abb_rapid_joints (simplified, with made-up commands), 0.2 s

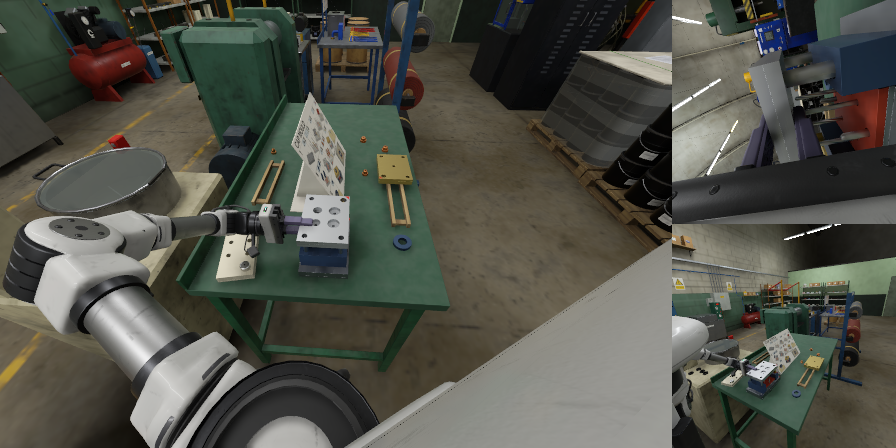R joints -36 104 133 89 154 -82 -139, 670 -158 126, -49 -87 -1, 1 1 -100, 22. Torso joints 674. Base. Head -26 47. Camera 243 -35 605, 62 -30 -73, -43 -90 0
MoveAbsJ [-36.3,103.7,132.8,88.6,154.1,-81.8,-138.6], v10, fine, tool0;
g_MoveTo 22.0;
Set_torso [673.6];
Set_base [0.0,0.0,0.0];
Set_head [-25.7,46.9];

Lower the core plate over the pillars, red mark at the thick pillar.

MoveAbsJ [-36.4,102.6,132.7,88.2,154.0,-82.5,-137.6], v30, fine, tool0;
g_MoveTo 0.0;
Set_base [-0.1,-0.1,0.0];
